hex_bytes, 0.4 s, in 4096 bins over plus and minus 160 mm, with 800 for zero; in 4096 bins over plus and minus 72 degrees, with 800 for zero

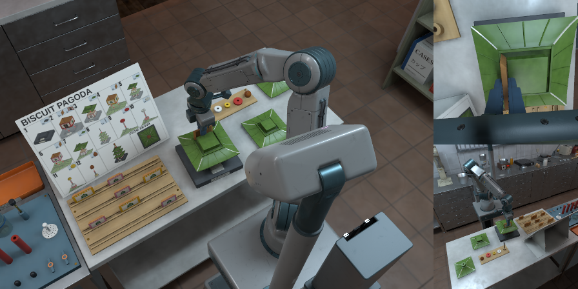R -58 1070 813, 0 100 0, 45 0 -89, 7. Base. Camera 1195, -1 82 58, 100 1 0

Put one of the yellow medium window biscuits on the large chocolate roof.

7FF7FE7E7800800800C8F800800800
